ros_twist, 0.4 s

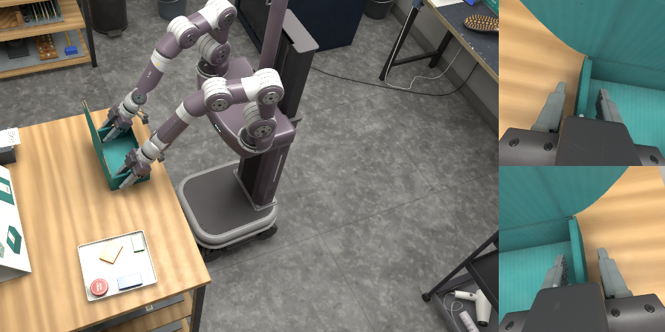R 523 -120 842, 66 -2 -75, -2 -100 0, 44. L 535 101 844, 67 -1 -75, -3 -100 -1, 44. Base. Camera 768 1115 2400, -36 -47 -81, -88 45 13

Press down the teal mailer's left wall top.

right_twist: {linear: {x: -0.001, y: 0.000, z: 0.001}, angular: {x: 0.00, y: 0.00, z: 0.00}}
right_gripper: {position: 0.044}
left_twist: {linear: {x: -0.004, y: -0.001, z: 0.002}, angular: {x: 0.00, y: 0.00, z: 0.00}}
left_gripper: {position: 0.044}
cmd_vel: {linear: {x: 0.000, y: 0.000}, angular: {z: 0.000}}
